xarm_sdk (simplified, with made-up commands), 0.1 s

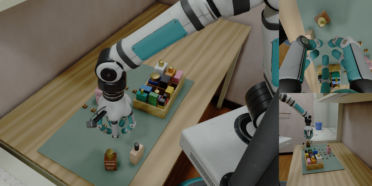R 269 388 917, 0 -1 -100, 92 -39 0, 31, tips 0 -23 147, 22 -7 146, 14 19 147, -14 19 147, -23 -7 146. Base. Camera -215 538 1545, 66 -31 -69, -42 -91 1
arm.set_servo_cartesian([268.7, 387.6, 916.7, 179.7, 0.2, 67.3])
arm.set_gripper_position(167)
arm.move_thumb(0.0, -23.4, 146.5)
arm.move_index(22.1, -7.2, 146.2)
arm.move_middle(14.0, 19.0, 146.6)
arm.move_ring(-13.9, 19.1, 146.6)
arm.move_little(-22.6, -7.4, 146.3)
base.move(0.0, 0.0, 0.0)

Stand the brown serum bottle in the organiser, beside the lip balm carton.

arm.set_servo_cartesian([241.4, 419.2, 898.1, 180.2, -0.2, 68.9])
arm.set_gripper_position(168)
arm.move_thumb(0.0, -23.1, 146.5)
arm.move_index(22.2, -7.2, 146.3)
arm.move_middle(13.9, 18.9, 146.6)
arm.move_ring(-14.2, 19.3, 146.8)
arm.move_little(-22.0, -6.9, 146.7)
base.move(-0.2, 0.1, 0.0)
